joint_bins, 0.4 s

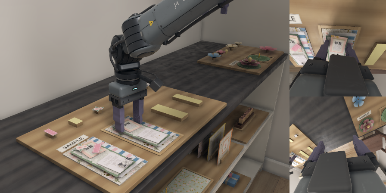R joints 4 0 -7 98 0 -101 7, 450 -196 1066, 0 0 -100, 0 -100 0, 94. L joints -25 4 18 83 -21 -58 14, 199 364 835, 0 0 -100, 20 -98 0, 57. Torso joints 727. Base. Camera -410 716 1224, 76 -51 -40, -55 -84 1

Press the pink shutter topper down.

128 128 128 128 128 128 128 255 125 126 131 136 124 123 129 152 128 128 128 128
